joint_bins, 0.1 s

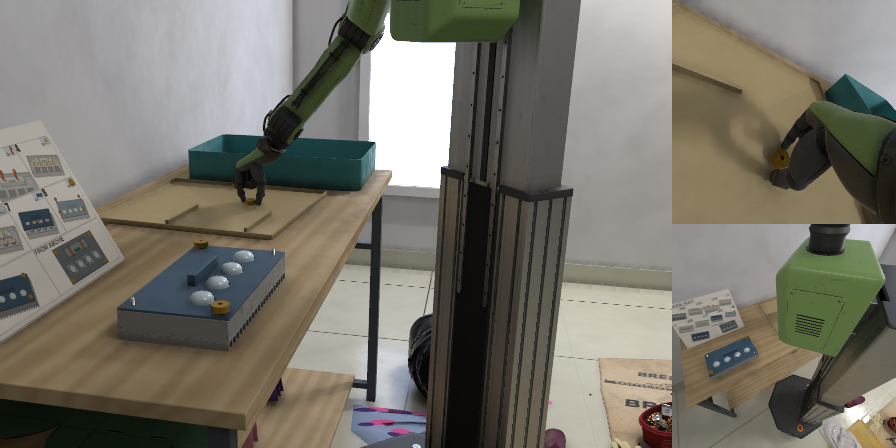R joints -46 55 91 -43 108, 194 -561 21, 0 0 -100, 40 -91 0, 20, tips 15 22 124, 15 71 125, 7 44 74, -10 40 66. Torso joints 843. Base. Camera 829 1027 461, -46 -84 -28, -88 48 2

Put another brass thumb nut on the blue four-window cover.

128 128 128 128 128 31 128 128 128 128 128 128 128 128 128 128 128 128 128 128 128 128
